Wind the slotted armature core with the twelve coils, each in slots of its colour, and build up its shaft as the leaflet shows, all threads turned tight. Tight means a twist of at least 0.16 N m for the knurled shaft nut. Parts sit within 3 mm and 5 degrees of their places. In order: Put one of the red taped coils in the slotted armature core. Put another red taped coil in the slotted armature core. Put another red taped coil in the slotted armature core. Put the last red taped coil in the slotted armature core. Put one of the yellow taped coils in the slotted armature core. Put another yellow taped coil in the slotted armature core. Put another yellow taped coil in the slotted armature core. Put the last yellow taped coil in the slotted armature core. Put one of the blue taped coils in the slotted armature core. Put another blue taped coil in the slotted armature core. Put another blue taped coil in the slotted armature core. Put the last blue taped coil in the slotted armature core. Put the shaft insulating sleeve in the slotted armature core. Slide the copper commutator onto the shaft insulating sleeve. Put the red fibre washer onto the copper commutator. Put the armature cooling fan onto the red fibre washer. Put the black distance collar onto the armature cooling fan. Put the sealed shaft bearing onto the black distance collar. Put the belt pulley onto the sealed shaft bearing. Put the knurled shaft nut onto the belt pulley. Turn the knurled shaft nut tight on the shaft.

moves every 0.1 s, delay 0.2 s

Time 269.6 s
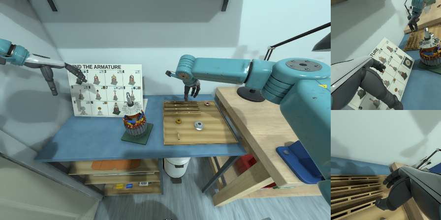C542 R536589377497600503572500570046t515517624i522578625m504577626e578534315 L399560354515599498444507418096t515512623i521394624m504394625e393535272 E488542

R548523529502515500500
R545522527502514500500
R537521522501512500500
R528519517501509500500
R516515511502505500500
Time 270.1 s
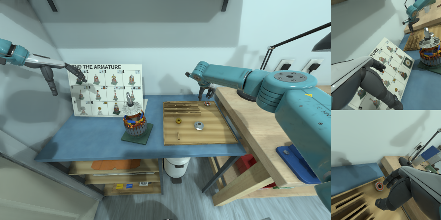C542 R562601393497600505588500547046t515517624i522578625m504577626e577542315 L399560355515599498444507418096t515512623i521394624m504394625e393535272 E488542

R507509505
R502505502
R500502501500501500500
R499501501
R499500501500500500500
